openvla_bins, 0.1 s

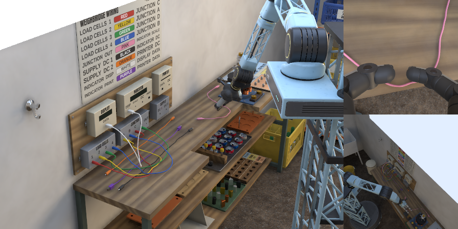R 272 -46 2725, -32 55 77, 67 -45 59, 15, tips 0 -20 158, 30 125 157, 0 18 160, -30 122 159. Base. Camera 2041, 1 -89 -45

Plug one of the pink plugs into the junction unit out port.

124 129 124 129 116 123 25 128 128 128 128 128 128 128 128 128 128 128 128 128 128 128
